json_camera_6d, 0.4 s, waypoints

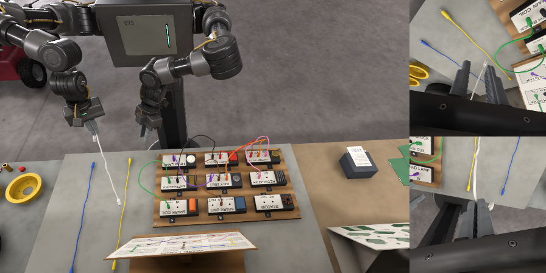R -384 -21 859, 0 62 78, -88 37 -30, 2. L -241 0 980, -30 78 55, 66 59 -47, 24. Base. Camera 1032, 0 -62 -79
{"right": {"position": [-0.384, -0.021, 0.859], "rotation": [0.474, 0.692, -0.544, -0.881, 0.369, -0.297], "gripper": 0.002}, "left": {"position": [-0.241, 0.000, 0.980], "rotation": [0.689, -0.227, 0.688, 0.660, 0.587, -0.468], "gripper": 0.024}, "base": [0.000, 0.000, 0.000]}

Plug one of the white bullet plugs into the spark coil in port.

{"right": {"position": [-0.365, -0.072, 0.895], "rotation": [0.474, 0.694, -0.542, -0.881, 0.371, -0.294], "gripper": 0.000}, "left": {"position": [-0.277, 0.047, 1.089], "rotation": [0.598, -0.278, 0.752, 0.750, 0.525, -0.403], "gripper": 0.064}, "base": [0.000, 0.000, 0.000]}
